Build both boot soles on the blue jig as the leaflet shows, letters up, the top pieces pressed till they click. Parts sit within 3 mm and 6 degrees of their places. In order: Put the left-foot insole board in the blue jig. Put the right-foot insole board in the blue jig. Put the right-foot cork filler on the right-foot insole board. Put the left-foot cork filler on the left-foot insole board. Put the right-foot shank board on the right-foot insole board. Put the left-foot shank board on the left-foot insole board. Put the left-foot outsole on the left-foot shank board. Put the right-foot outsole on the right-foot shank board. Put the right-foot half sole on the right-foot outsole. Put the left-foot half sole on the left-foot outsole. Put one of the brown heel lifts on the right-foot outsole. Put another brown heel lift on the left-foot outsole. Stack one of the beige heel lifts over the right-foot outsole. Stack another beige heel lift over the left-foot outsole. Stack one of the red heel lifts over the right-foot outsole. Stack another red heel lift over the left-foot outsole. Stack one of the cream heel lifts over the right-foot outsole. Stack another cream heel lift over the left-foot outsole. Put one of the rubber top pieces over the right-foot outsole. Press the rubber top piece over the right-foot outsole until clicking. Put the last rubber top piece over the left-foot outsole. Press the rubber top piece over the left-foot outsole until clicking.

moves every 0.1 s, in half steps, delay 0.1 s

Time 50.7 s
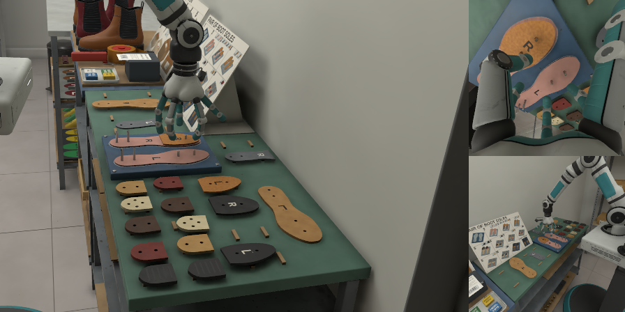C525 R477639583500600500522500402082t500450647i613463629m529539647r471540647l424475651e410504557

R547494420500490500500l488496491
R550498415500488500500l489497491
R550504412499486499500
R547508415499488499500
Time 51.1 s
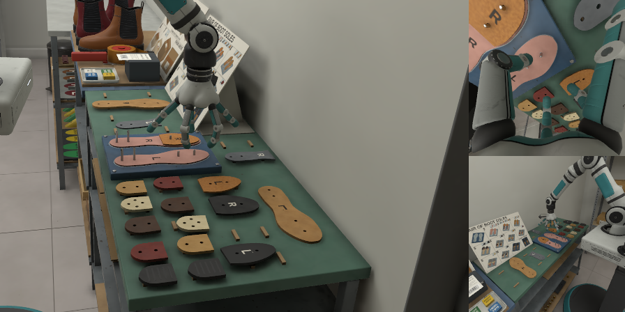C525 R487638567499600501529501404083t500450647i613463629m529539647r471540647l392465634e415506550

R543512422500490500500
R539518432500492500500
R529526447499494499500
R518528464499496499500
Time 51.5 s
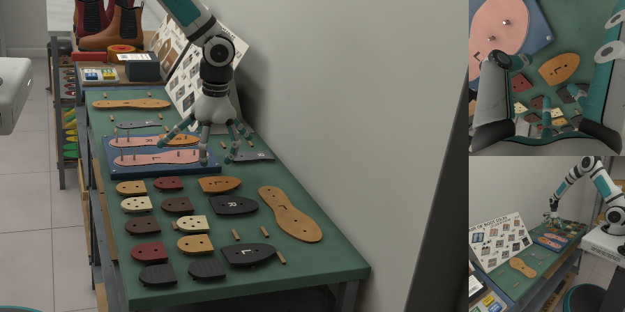C525 R497641550499600501537501407083t500450647i613463629m529539647r471540647l387464629e421511544

R508524480
R503518491500498497500
R500510497
R499502499500500500500
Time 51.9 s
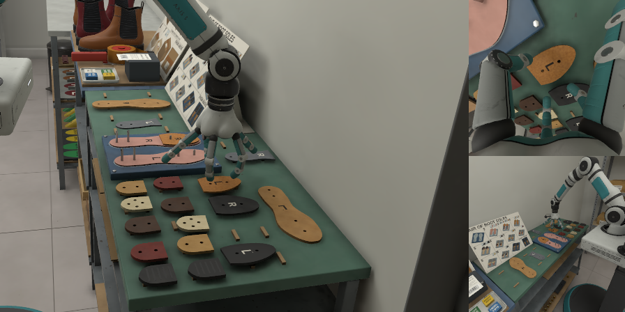C525 R500647545500600500539500408083t500450647i613463629m529539647r471540647l387464629e425514542

R499498499
hold
hold
hold
R499506499
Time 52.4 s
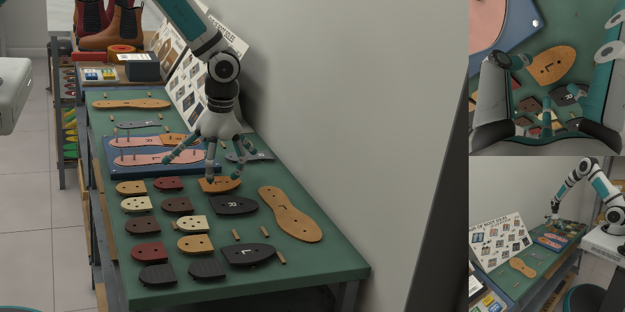C525 R500647545500600500539500408083t500450647i613463629m529539647r471540647l387464629e425515542

R499514499
R499522499
R500524500
R499524499
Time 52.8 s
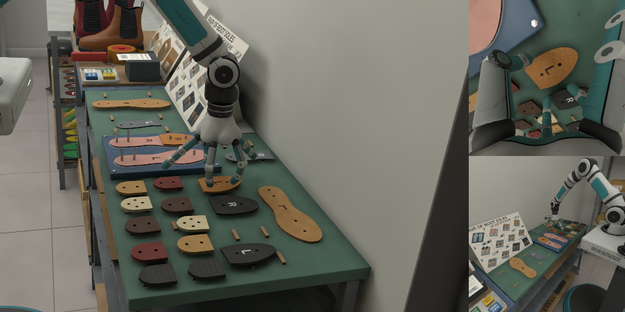C525 R500651545500600500539500408083t500450647i613463629m529539647r471540647l387464629e427516542

R497522500
R499514499
R499508499
hold
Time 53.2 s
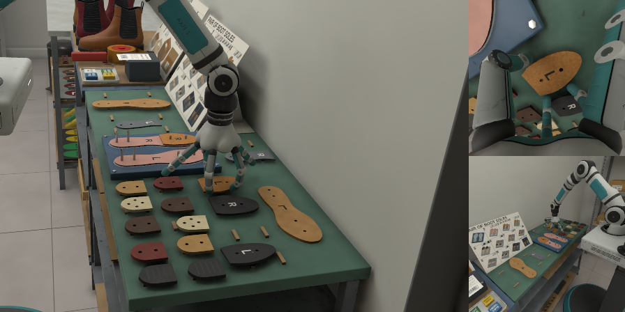C525 R500655545500600500539500408083t500450647i613463629m529539647r471540647l387464629e429519542

hold
R499500499
hold
R499498499t500512500i502499498m494492500r506491500l501500500
Rt500513500
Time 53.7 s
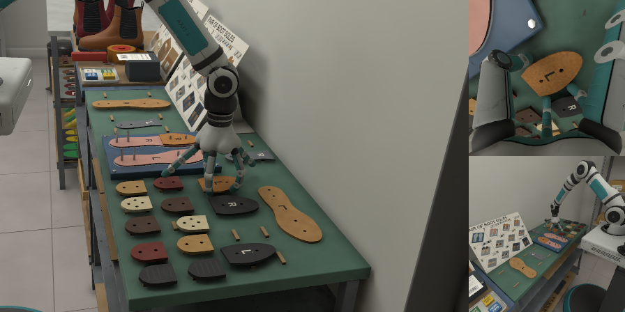C525 R500656545500600500539500408083t500450647i613463629m529539647r471540647l387464629e430519542

hold
Rt500512498m495492498r506492499
Rt500514497m494490497r507491498
Rt500513497m494490497r508489498
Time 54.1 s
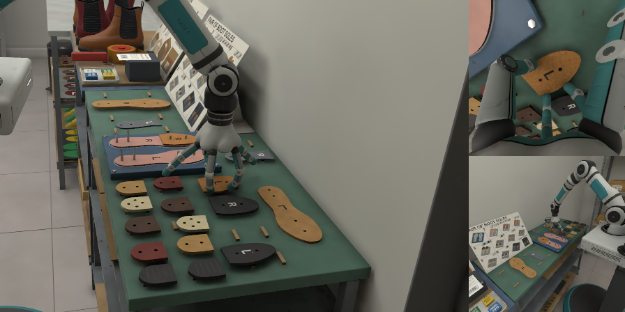C525 R500655545500600500539500408064t500462647i615463627m524533647r476533647l388464629e429519542

Rt500515496m493489496r509488497
Rt500516495m493487495r510486496
Rt500517494m492486495r510484495
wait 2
R497502500
R497500500
R499498499
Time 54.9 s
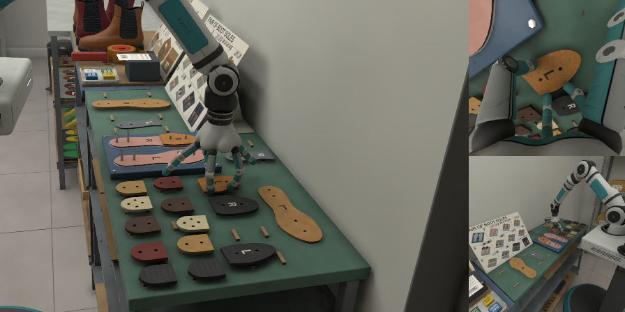C525 R500655545500600500539500408064t500462648i615463627m524533647r477533648l388464629e429519542

R499494499
R499490499
R497484500
R496478501
R493470504
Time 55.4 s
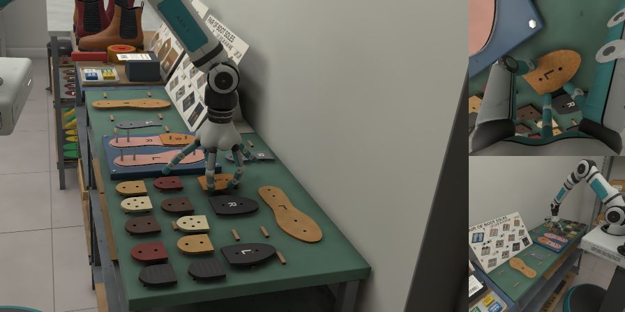C525 R500653545500600500539500408063t500462648i615463627m524532647r477533648l388464629e428518542

R483462517
R469460534
R454464556
R444472571
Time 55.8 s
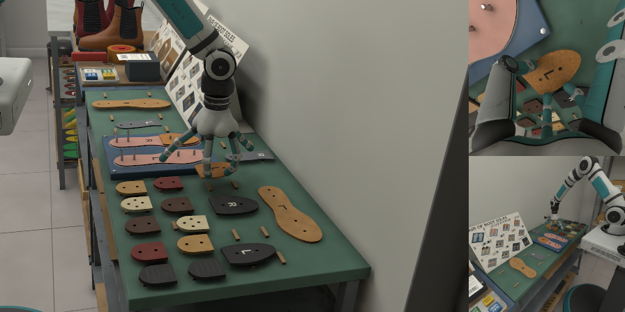C525 R496646549500600500539500408063t500462648i615463627m524532647r477533648l388464629e423512544

R439482577
R439490574
R448498561
R461504549
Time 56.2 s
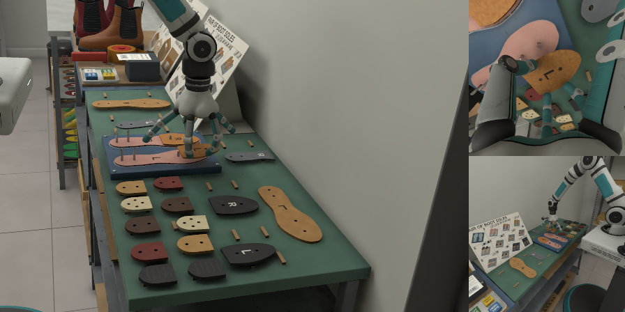C525 R484642565500600500539500408063t500462648i615463627m524532647r477533648l388464629e415506550

R473510530
R485512516
R493508504
hold
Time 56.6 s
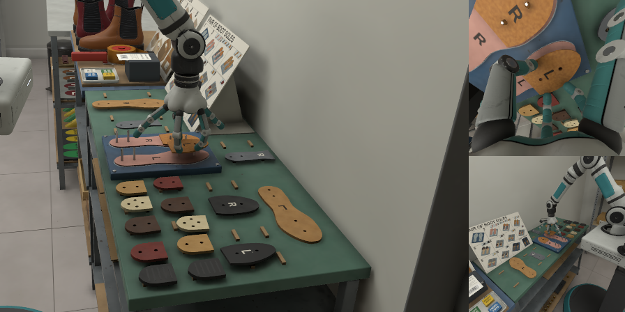C525 R478644573500600500539500408063t500462648i615463627m524532647r477533648l388464629e413506554

hold
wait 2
R500500497
R500506497499502501500
R499510499
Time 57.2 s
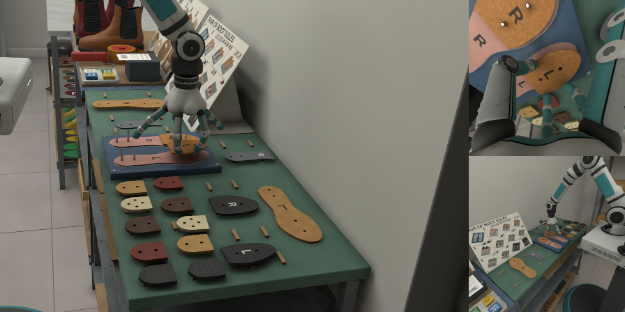C525 R478645573500600500539500408063t500462648i615463627m524532647r477533648l388464629e413506554

R499510499499502501500
R499508499
R497506497
R499506499
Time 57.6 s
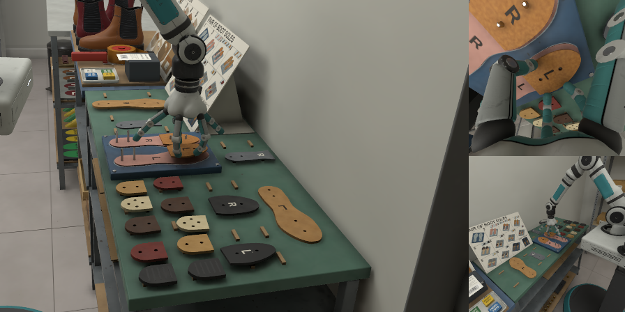C525 R478647573499600499538499407063t500462648i615463627m524532647r477533648l388464629e415507555

R499506499
R499508499
R499510496
R499510496
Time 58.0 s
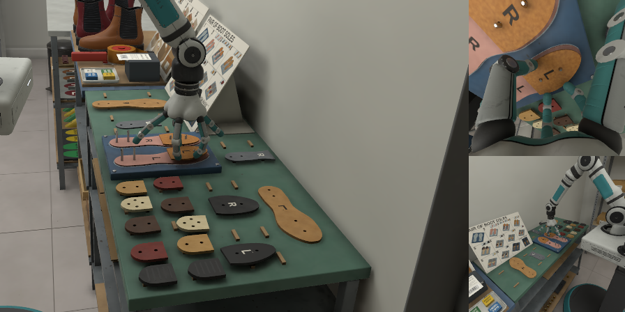C525 R478649573499600499538499407063t500462648i615463627m524532647r477533648l388464629e416508555

R499506499
R499502499
hold
hold
Rt500501499m499499499r500499499
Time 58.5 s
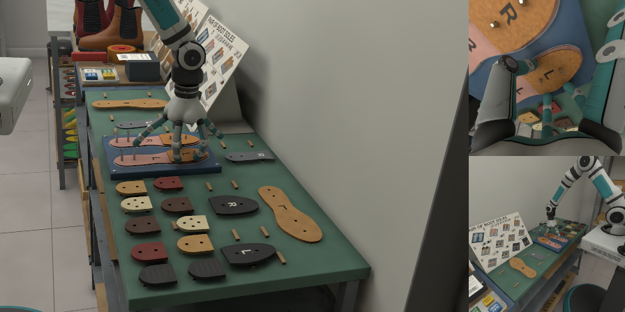C525 R478650573499600499538500407064t500461647i615463627m524532647r477533648l388464629e417509555

Rt500501500m500500501r500500501
Rt500499500m500501500r500501500
Rm501501500r499501500
Rt500498500m501501500r499501500
Rt500497500m502502500r498502500
Rt500493500m503504500r497504500
Rt500491499i499500501r497504499
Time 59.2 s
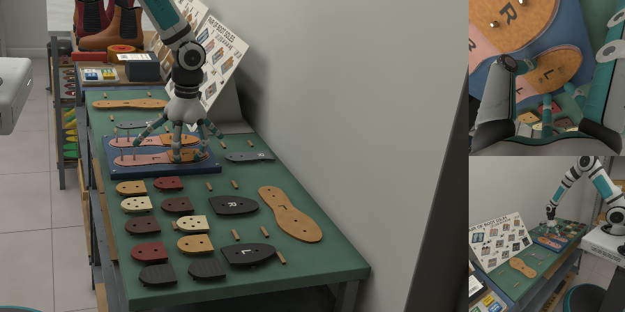C525 R478650573499600499538500407067t500460647i615463627m525534647r476535648l388464629e417509555

Rr498502499l499500500
Rt500496500i498501502m500500499r499500499
Rt500502500m499499499r500499499
hold
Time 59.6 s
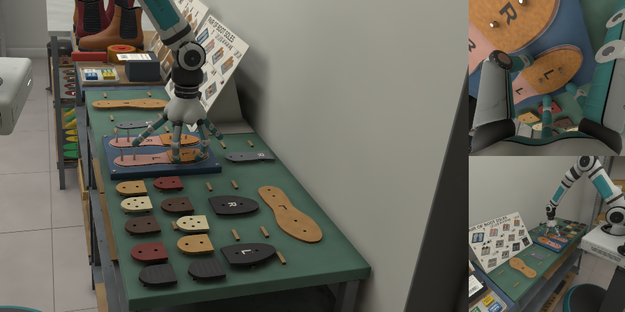C525 R478651573499600499538499407077t500452647i613463629m527536647r474537647l387463629e417509555

R499496499t500503500
R499494499
R499490499
R499484499
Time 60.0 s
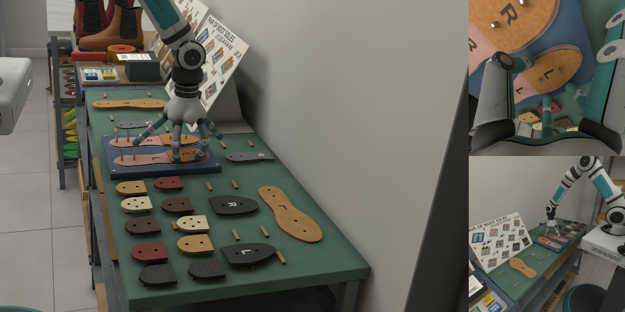C525 R478650573499600499538499407073t500455647i613463629m527536646r474536647l387463629e417509555

R500478497
R499474496501500499500
R497474497
R497480497501500499500
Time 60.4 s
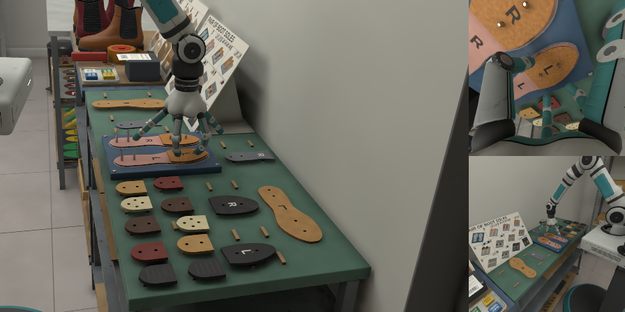C525 R478646573499600499538500407073t500455647i613463629m527536646r474536647l387464629e414507554

R499488499
hold
hold
hold
Rt500502500i496501502m499499500r501498500l500500499
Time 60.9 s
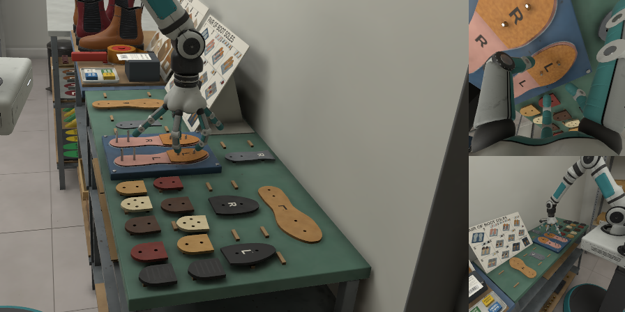C525 R478644573500600500538500407073t500455647i613463629m527536646r474536647l387464629e413505554

Ri484505512
Ri481506513l501500500
Ri475508514
Ri474508512
Ri474509510
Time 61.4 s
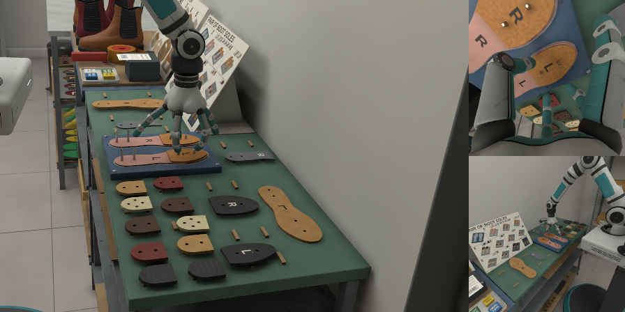C525 R478644573500600500538500407070t500457647i595469642m526535646r475535647l388464629e413505554

Ri473509507
Ri473509504
Ri473509502
Ri473509499
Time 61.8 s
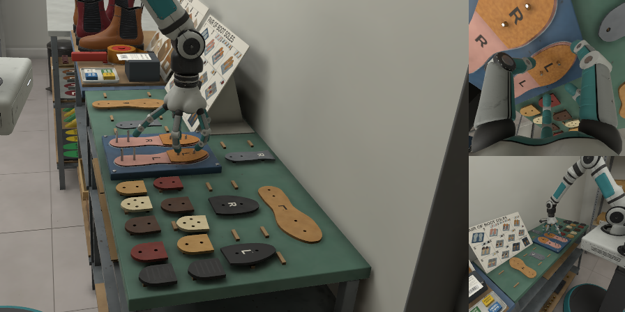C525 R478644573500600500538500407070t500457647i563480652m526535646r475535647l388464629e413505554

Ri473509496
Ri474508494
R500496497i475508492
R503488500i476508489
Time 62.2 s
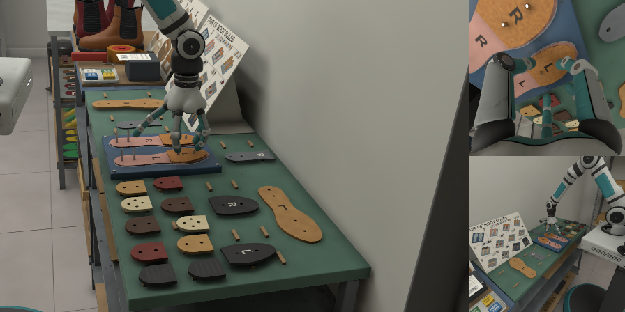C525 R478644573500600500538500407070t500457647i532490650m526535646r475535647l388464629e413505554

R510478501i477507487
R526476508i479507485
R544478515500502500500i480506484
R564484523500504500500i482506482
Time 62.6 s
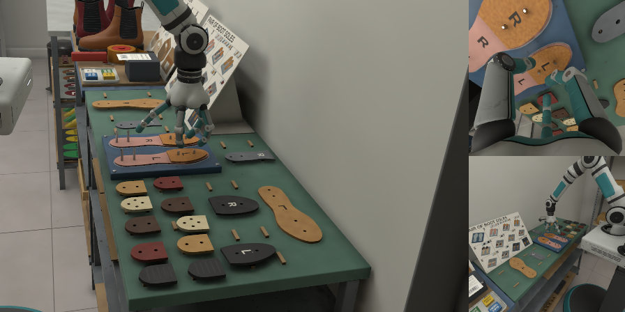C525 R481640574500600500538500407070t500457647i505498636m526535646r475535647l388464629e412505554

R579490527501506499500i484505481
R589498532501506499500i486505480
R591504533500506500500i490503482
R587512532500506500500i494502485
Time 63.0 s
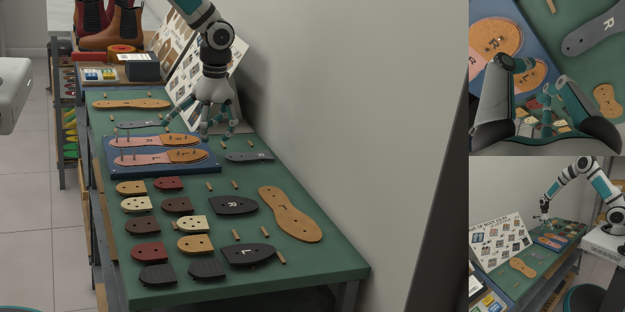C525 R495638579500600500535500406070t500457647i487504618m526535646r475535647l388464629e421513557

R577518527501506499500i498501488
R557526519i500500490
R538530512501502499500i501500492
R520526505
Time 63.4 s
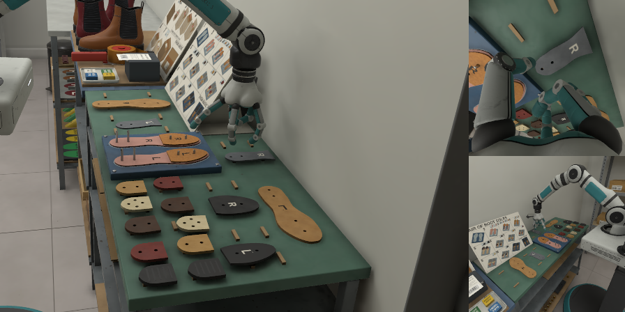C525 R514643586499600500531500405070t500457647i479507598m526535646r475535647l388464629e432526560

R507518501
R501510499
hold
hold
